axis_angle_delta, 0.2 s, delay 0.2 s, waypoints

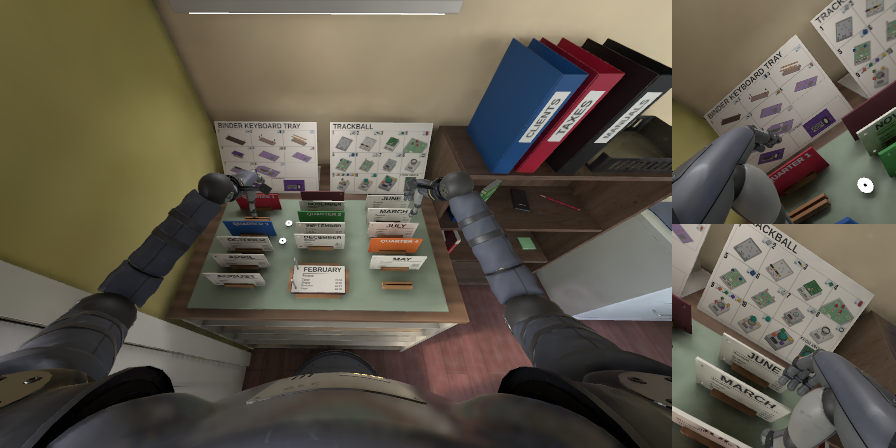R 621 -249 135, 0 15 -99, 100 -1 0, 56, tips 15 7 124, 21 77 125, 4 79 125, -13 79 122, -27 74 109. L 619 255 174, 17 -1 -99, -99 1 -17, 96, tips 15 20 119, 21 -111 122, 4 -113 121, -13 -114 118, -29 -111 98. Base. Head 0 54. Camera 123 0 716, 58 0 -81, 0 -100 0

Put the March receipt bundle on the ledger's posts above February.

right position: 1.2 -1.6 -4.4; rotation: 0.73 -0.53 -0.43 0.3; gripper: 2.8; thumb: 0.0 1.8 0.0; index: 0.0 -1.2 0.0; middle: 0.0 -1.2 0.0; ring: 0.0 -1.2 0.0; little: 0.0 -0.7 0.0
left position: 0.0 0.0 -0.1; thumb: 0.0 -0.1 0.1; index: 0.0 -0.4 -0.2; middle: 0.0 0.1 0.0; ring: 0.0 0.0 0.0; little: 0.0 0.0 0.0
base: 0.0 0.0 -0.1
head: 0.3 -0.1
